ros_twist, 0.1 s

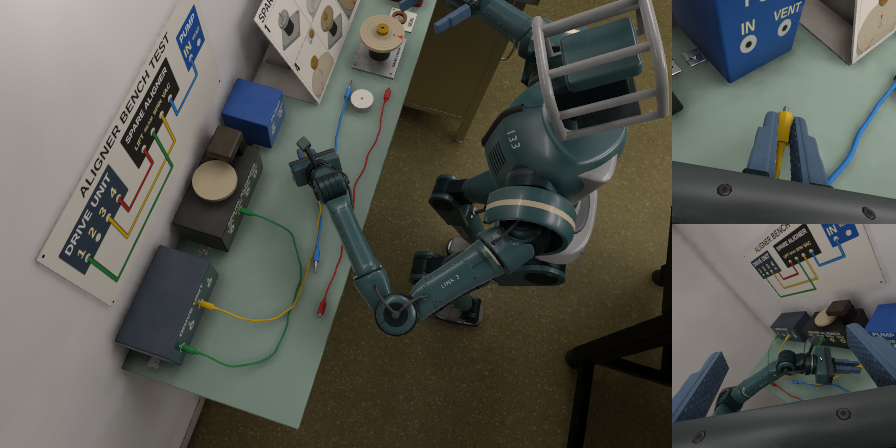R 371 -64 398, 62 77 -13, 68 -62 -39, 110. L 565 116 48, 51 -62 -60, -77 -63 0, 13. Base. Camera 312 725 1229, 10 -36 -93, -95 -30 2

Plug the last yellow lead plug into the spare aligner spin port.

right_twist: {linear: {x: 0.000, y: 0.000, z: 0.000}, angular: {x: 0.00, y: 0.00, z: 0.00}}
right_gripper: {position: 0.110}
left_twist: {linear: {x: 0.030, y: 0.118, z: 0.019}, angular: {x: 0.00, y: 0.00, z: 0.71}}
left_gripper: {position: 0.000}
cmd_vel: {linear: {x: 0.000, y: 0.000}, angular: {z: 0.00}}
